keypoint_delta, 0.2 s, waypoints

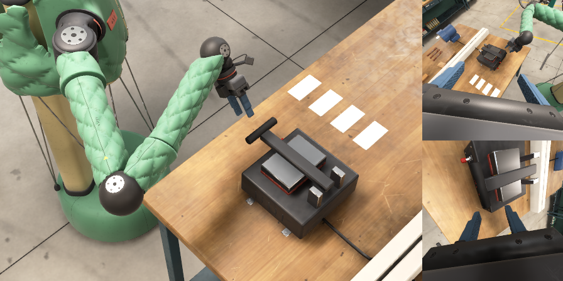R 56 1535 1229, 40 81 -43, 55 -59 -59, 50. L 212 1123 1627, -6 57 -82, -88 35 31, 110. Camera 2688, -2 81 59, 100 3 0

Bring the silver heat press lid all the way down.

R503474497491505509494512506 L500500500501501499501500500
